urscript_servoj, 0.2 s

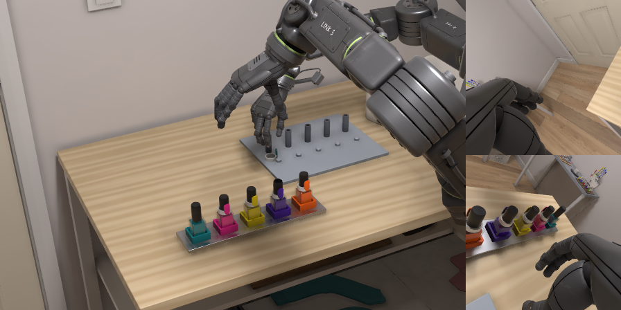R joints 94 54 -104 86 123 -53 -53, 552 -217 122, -1 0 -100, 30 95 0, 38, tips 13 14 104, 20 64 105, 6 65 106, -9 34 55, -18 32 49. L joints 166 45 -131 117 104 -81 78, 433 216 412, 0 0 -100, -93 -38 0, 81, tips 13 10 103, 18 -89 104, 3 -90 105, -11 -90 102, -24 -88 86. Torso joints 686. Base. Camera 35 1256 993, 33 -80 -51, -93 -36 -4
servoj([1.6393, 0.9349, -1.8182, 1.5015, 2.1414, -0.9312, -0.9266]) # right
rq_move(136) # right
set_thumb([0.013, 0.014, 0.104]) # right
set_index([0.020, 0.064, 0.105]) # right
set_middle([0.006, 0.065, 0.106]) # right
set_ring([-0.009, 0.034, 0.055]) # right
set_little([-0.018, 0.032, 0.049]) # right
servoj([2.8990, 0.7857, -2.2929, 2.0480, 1.8238, -1.4163, 1.3600]) # left
rq_move(0) # left
set_thumb([0.013, 0.010, 0.103]) # left
set_index([0.018, -0.089, 0.104]) # left
set_middle([0.003, -0.090, 0.105]) # left
set_ring([-0.011, -0.090, 0.102]) # left
set_little([-0.024, -0.088, 0.086]) # left
set_torso([0.686])
set_base([0.000, 0.000, 0.0000])

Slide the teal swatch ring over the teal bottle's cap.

servoj([1.5667, 0.8827, -1.7519, 1.1631, 2.2712, -1.1546, -1.2965]) # right
rq_move(134) # right
set_thumb([0.012, 0.014, 0.104]) # right
set_ring([-0.009, 0.033, 0.056]) # right
servoj([2.8990, 0.7846, -2.2923, 2.0458, 1.8252, -1.4174, 1.3583]) # left
set_base([0.000, 0.000, -0.0001])
